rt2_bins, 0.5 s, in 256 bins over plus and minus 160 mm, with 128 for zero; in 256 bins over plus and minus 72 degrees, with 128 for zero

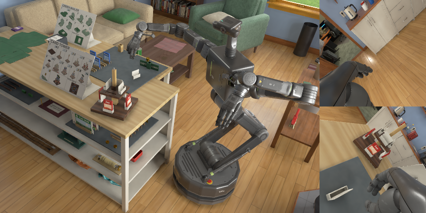R 490 -504 171, 18 -11 -98, 55 84 0, 16, tips 15 32 124, 24 63 125, 7 63 125, -10 40 66, -21 39 60. L 276 428 293, 0 0 -100, -86 -51 0, 96, tips 15 12 123, 21 -106 124, 4 -106 125, -13 -107 122, -28 -104 102. Base. Camera 988 1350 1183, -30 -74 -60, -94 32 7

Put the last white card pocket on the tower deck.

0 119 132 109 123 120 163 212 128 128 128 128 128 128 128 128 128 128 128 128 128 128 128 128 128 128 128 128 128 0 128 128 128 128 128 128 128 128 128 128 128 128 128 128 128 128 128 128
